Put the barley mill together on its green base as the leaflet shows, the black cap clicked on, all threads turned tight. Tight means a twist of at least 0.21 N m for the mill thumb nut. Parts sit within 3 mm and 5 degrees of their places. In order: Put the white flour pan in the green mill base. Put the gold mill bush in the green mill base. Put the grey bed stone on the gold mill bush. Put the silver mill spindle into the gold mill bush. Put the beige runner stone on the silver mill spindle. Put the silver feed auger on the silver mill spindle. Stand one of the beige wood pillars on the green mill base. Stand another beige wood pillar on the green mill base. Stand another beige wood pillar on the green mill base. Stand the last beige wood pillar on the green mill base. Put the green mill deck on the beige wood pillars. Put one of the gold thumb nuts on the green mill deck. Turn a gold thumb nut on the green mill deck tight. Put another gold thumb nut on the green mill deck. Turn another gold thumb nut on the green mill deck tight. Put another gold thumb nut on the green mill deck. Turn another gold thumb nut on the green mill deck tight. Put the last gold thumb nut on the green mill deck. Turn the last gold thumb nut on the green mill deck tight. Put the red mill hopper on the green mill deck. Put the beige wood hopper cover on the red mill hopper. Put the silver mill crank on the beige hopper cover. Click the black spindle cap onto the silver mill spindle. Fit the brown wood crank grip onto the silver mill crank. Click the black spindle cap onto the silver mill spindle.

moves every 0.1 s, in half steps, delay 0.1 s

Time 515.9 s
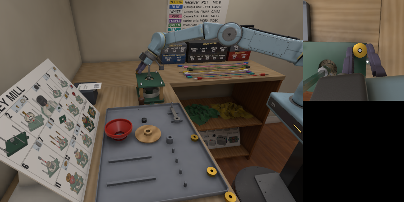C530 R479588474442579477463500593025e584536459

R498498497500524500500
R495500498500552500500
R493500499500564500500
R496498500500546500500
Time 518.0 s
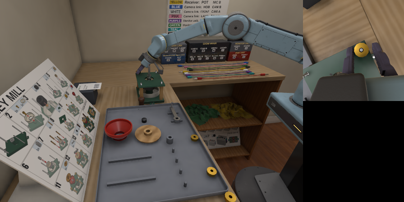C530 R478588473438579502503500600036e583525448

R507498505498438501484
R506500506498468501500
hold
R501500497500498500500
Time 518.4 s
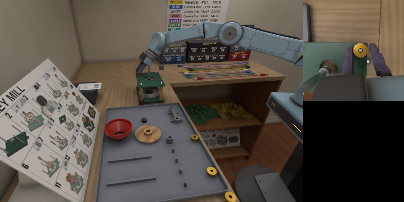C530 R479588473442579478464500593027e584535458

hold
hold
R499500498500508500490
R497500499500524500500
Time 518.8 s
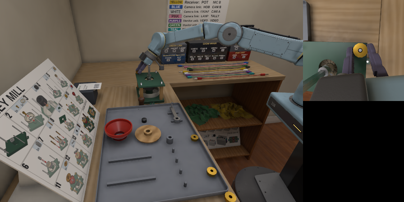C530 R479588473442579477463500593027e584535458

R496498500498532501500
R497498499500522500500
hold
hold
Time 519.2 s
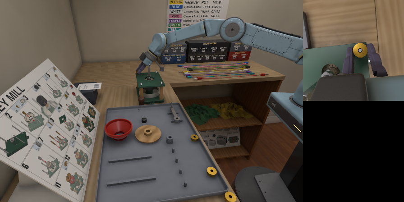C530 R478588473440578486477500597026e585530456

hold
R500498500
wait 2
R497500499500518500500
R496500500500530500500
R498500501500524500500
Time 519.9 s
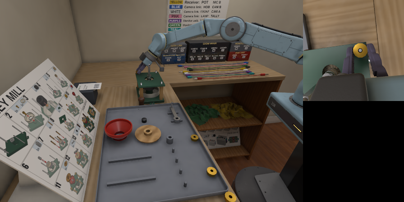C530 R478588473439579489482500598027e585529454

hold
hold
R500500500500518500500
R498498501500532500500
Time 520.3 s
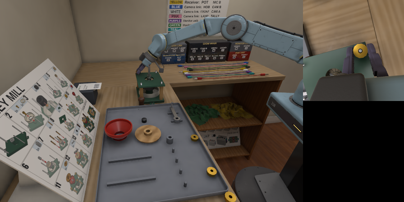C530 R478588473438578495492500600027e584527452

R498498501500526500500
hold
hold
hold
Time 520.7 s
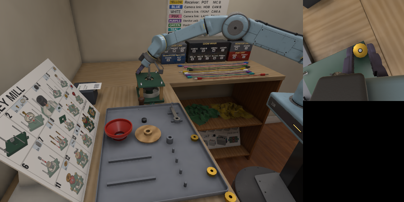C530 R477588474438578504507500600027e583525447

R500498500500500500512
hold
hold
hold
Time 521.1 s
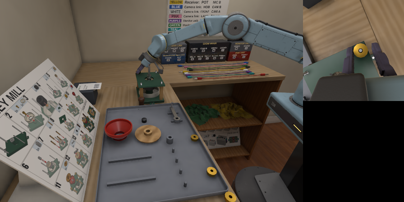C530 R477588473438578504507500600039e583525447

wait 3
R501496497
R500490496
R500480496
R501470497
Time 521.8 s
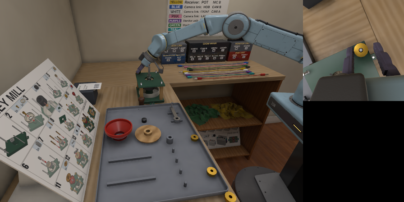C530 R477587473438578504507500600039e583524446

R501448497
R502424495
R508414482
R518422463499498498500
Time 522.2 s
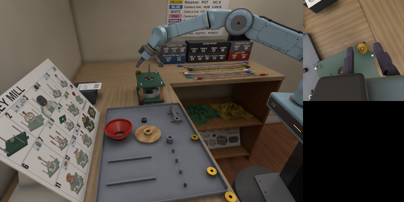C530 R478576472438578504507500600039e585519445

R530452438500482496500
R536484421502464495500
R543510408501458493500
R549524395501458493500
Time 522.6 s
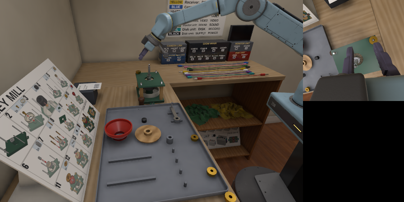C530 R483565460440580496494500600039e591505441

R553530389501460493500
R554532390501460493500
R554532390502460495500
R554532390502462495500
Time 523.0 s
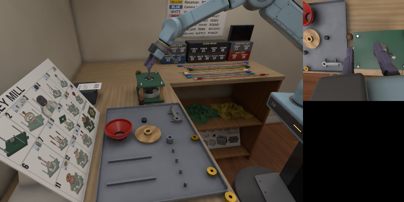C530 R493570440446582482468500595039e596497439

R553530393503462494500
R553530393503462494500
R553530393503462494500
R554532390503460494500
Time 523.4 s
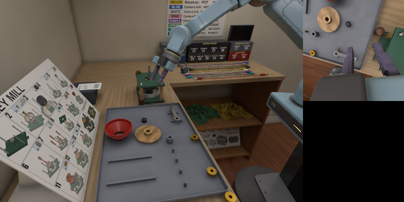C530 R506577413458585468439500579039e598493436

R554532390504460495500
R556532394504460495500
R554530395504462495500e492504456
R554530395505462497500
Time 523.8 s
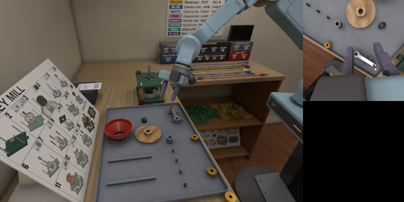C530 R518584390472588461418500557039e597493430

R554532395505462497500
R554532395505462497500
R553530393505462497500
R554530395506462499500
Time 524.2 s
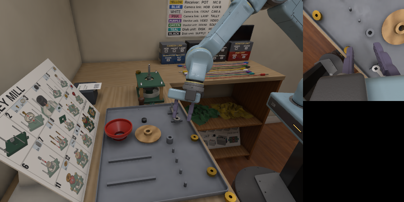C530 R529590370484590458406500535039e594496419

R554532395506460499500
R554532395506462499500
R551530398506462499500
R552528400505462502500
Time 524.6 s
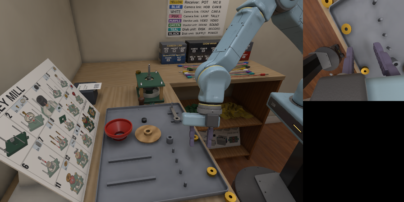C530 R542598344499592460400500503039e592500405

R545526409505466502500
R540522423504472500500
R527516449503482501500
R517510468501490502500
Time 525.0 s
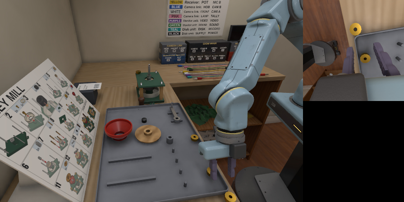C530 R552604325508593465403500478039e591506391

R508504486500494500500
R501500497
hold
hold
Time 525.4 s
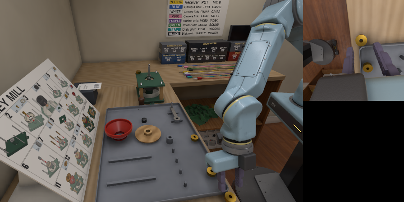C530 R554605321510594466404500472039e591508388

R502510495
R502522492
R500532488
R499534487
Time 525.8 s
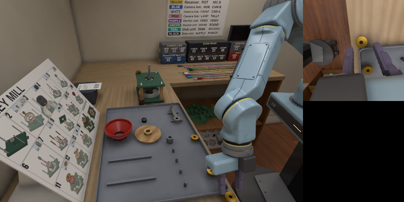C530 R555607320510594466404500472039e590510387

R499528489
R499520494
R498508497
hold
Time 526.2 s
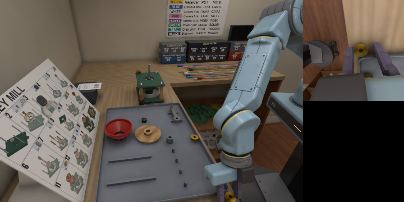C530 R554613318510594466404500472039e589514385

hold
R500500500500500500485
hold
hold
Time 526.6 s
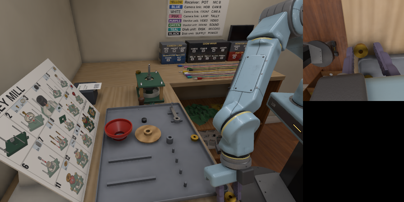C530 R554613317510594466404500472038e589515384

hold
R501500502500500500495
hold
R500500500
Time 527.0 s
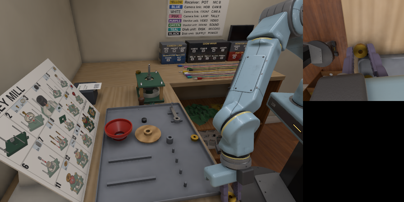C530 R554613317510594466404500472027e589515384

hold
hold
R500488500
R499472503
R493454516
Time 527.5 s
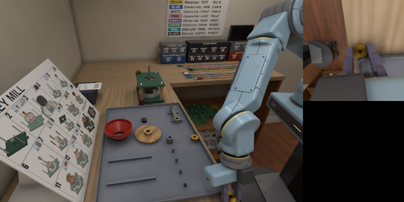C530 R554613317510594466404500472026e589514385

R482446533500502500500
R466452558500514500500
R456468577500526500500
R447476594500532500500e503470551
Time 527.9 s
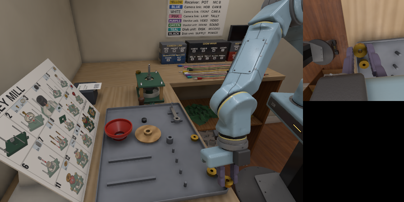C530 R550603324508594466403500476025e591507391

R442476601500530500500
R443476603500528500500
R442476605500528500500
R442474605500530500500
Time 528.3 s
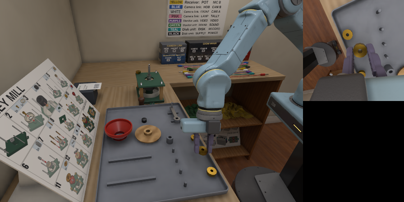C530 R538597345501594465400500499025e591502403

R443476603500528500500
R439476605502528499500
R438476607500530500500
R442476605500530500500
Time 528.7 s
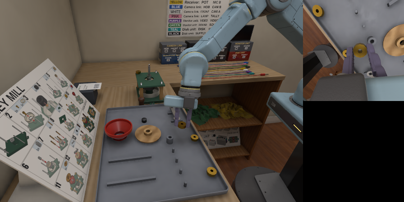C530 R525592368493594466402500520025e591500414

R443476603500528500500
R441476604500528500500
R443476603500528500500
R442476605500528500500
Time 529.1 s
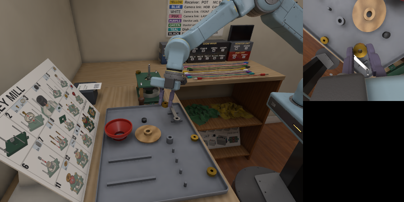C530 R512587391486594468409501542025e590501424

R441476604500528500500
R441476608500530500500
R442474605501528502500
R444476602501528502500
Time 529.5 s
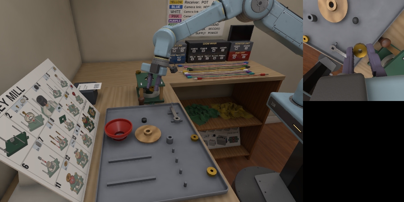C530 R500581413480594471420501560025e587508431

R448482593500526500500
R458496573500520500500
R471512550500514500500
R483524528
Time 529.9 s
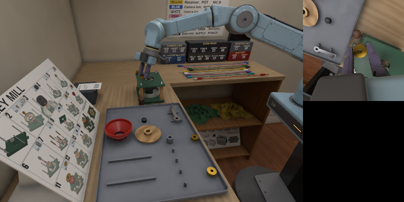C530 R489578433475594476433501574025e582520436

R494526510
R498516501
R500504500
hold
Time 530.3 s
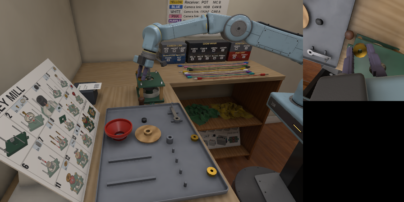C530 R486582437474594476435501576025e580527438

hold
R501504502
R501510502500502500500
R500512500500510500500
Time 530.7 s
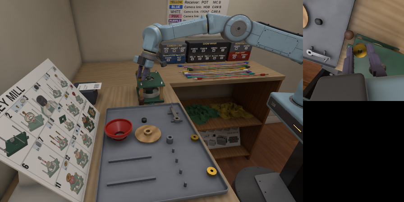C530 R486583437474594477435501576025e580526438

R499510498500516500500
R499506498500520500500
R497506499500520500500
R497506499500520500500
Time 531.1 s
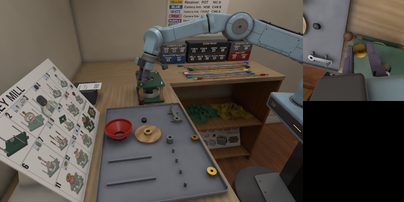C530 R486585437471594480445501583025e581524437

R497508499500520500500
R499510498500520500500
R499508498501518502500
R500504500
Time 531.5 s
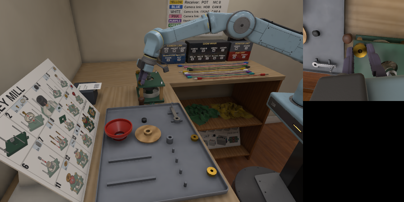C530 R486587437468594484458501591026e581523435

R500502500
hold
hold
R496502500500536500500
R493502499500570500500
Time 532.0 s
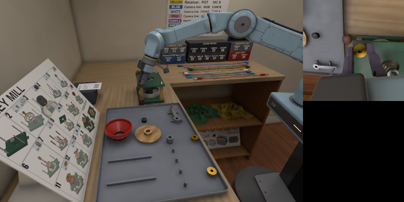C530 R486587437467593486463501593025e581522434

R491502500501584497500
R490502503499584498500
R491500505500588500500
R492500507500592500500
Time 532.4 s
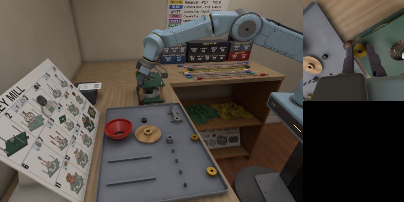C530 R484587437466594505516500599025e580521423

R494500506498582501511
R497500504499548503500
R498500501500516500500
hold
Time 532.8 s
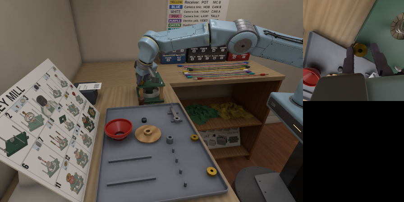C530 R483587438473594523565500576037e577531416

R501500502500500500500
hold
hold
hold
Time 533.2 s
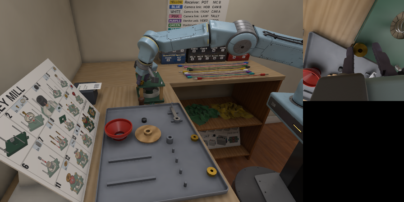C530 R483587438473594523566500575037e577532416

R500500496500460500500
R503502489500418500500
R508498489500406500500
R511500491500410500500
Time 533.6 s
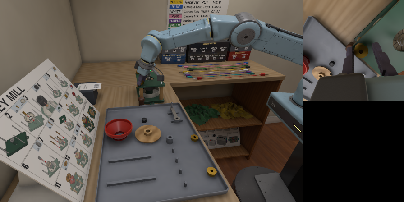C530 R483588437467594511532500595037e578525418

R511500496500414500500
R513498499500414500500
R512500500500416500500
R511500503500416500500
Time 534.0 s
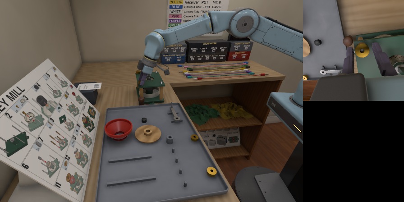C530 R486588436467594489468500595037e581520430

R508500507497416499500e491560550
R506500506498436501487e487558539
R502502508500470500500
R503498501500492500500
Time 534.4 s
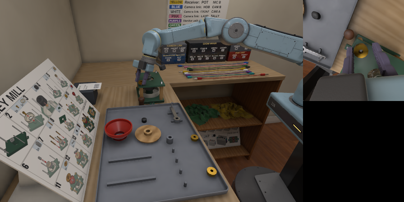C530 R487588437477594473425500566034e580530440

hold
R501500497
hold
R501500497500502500497
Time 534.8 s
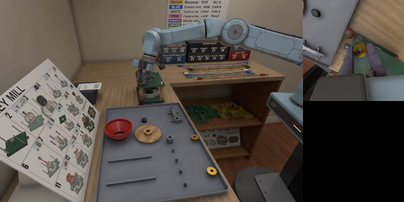C530 R487587437477594473424500565026e579531441

hold
hold
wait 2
R496500493499532498500e505472481
R492500493499566498500e510448465
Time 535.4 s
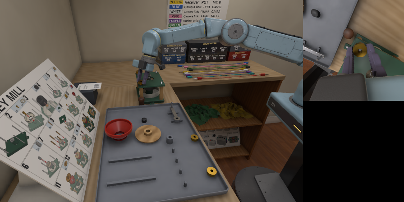C530 R487587437477594474425500566026e580531441

R490500494500582500500
R489500497500584500500
R489500497500584500500
R488500500500586500500
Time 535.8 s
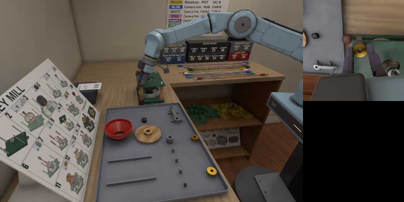C530 R486587437467594489469500595026e581521433

R488500502500588500500
R489500504500590500500
R489500506501586502500
R490500508501578502510
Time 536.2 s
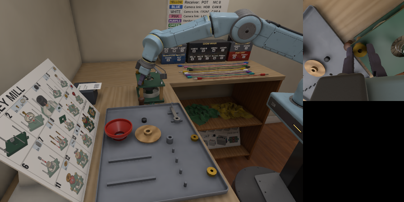C530 R484588437468594511533500594026e579524420

R493500504501550502500
hold
hold
R500500500500494500500
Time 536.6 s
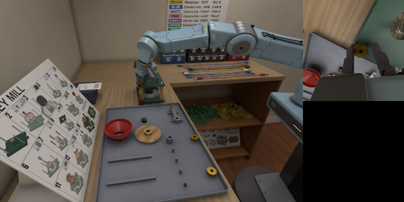C530 R482588438474594523566500575036e576533416

R502502495499460498500
R506500490499424498500
R510496490498412501500
R511498491498412501500
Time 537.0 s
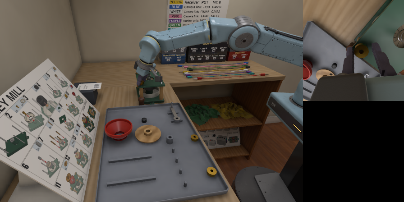C530 R483588437469594514541500591036e578526419

R511500496500414500500
R511500499501414502500
R512500500500418500500
R511500503500418500500
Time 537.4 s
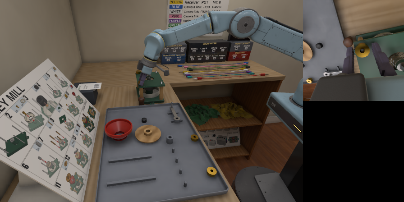C530 R485588436466594492477500597036e581520430

R508502507498418501500e491552553
R507500508498432501488e487560543
R504500507500464500500e494538522
hold
